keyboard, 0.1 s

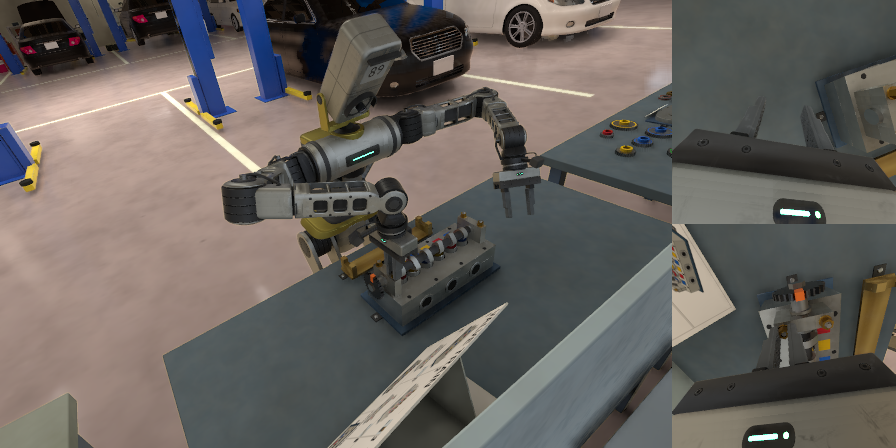R 56 601 634, 0 100 0, -56 0 83, 12. L 437 632 857, 3 87 -50, -100 0 -5, 50. Base. Camera 758, -8 57 82, 99 14 0

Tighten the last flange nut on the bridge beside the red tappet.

R> q7 z10
